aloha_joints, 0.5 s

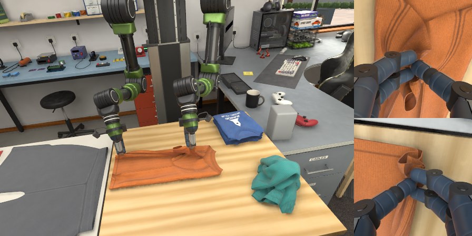R joints 17 -10 121 19 -75 152, 440 -299 45, 0 0 -100, -98 -20 0, 0, tips 0 -5 145, 12 6 147, -12 2 146. L joints -32 9 106 -20 -81 -151, 509 -4 83, 0 0 -100, 100 -1 0, 0, tips 0 6 145, 12 -5 147, -12 -5 147. Torso joints 616. Base. Camera 1134 -121 632, -83 9 -55, 15 99 -7
[-0.559, 0.158, 1.858, -0.349, -1.407, -2.641, 0.00, 0.000, 0.006, 0.145, 0.012, -0.005, 0.147, -0.012, -0.005, 0.147, 0.304, -0.180, 2.115, 0.325, -1.316, 2.653, 0.00, 0.000, -0.005, 0.145, 0.012, 0.006, 0.147, -0.012, 0.002, 0.146, 0.616, 0.000, 0.000, 0.000]

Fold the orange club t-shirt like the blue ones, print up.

[-0.525, 0.209, 1.690, -0.339, -1.282, -2.630, 0.00, 0.000, -0.020, 0.129, 0.012, 0.017, 0.135, -0.012, 0.018, 0.135, 0.298, -0.159, 2.067, 0.324, -1.288, 2.650, 0.00, 0.000, 0.020, 0.129, 0.012, -0.016, 0.135, -0.012, -0.015, 0.136, 0.616, 0.000, 0.000, 0.000]
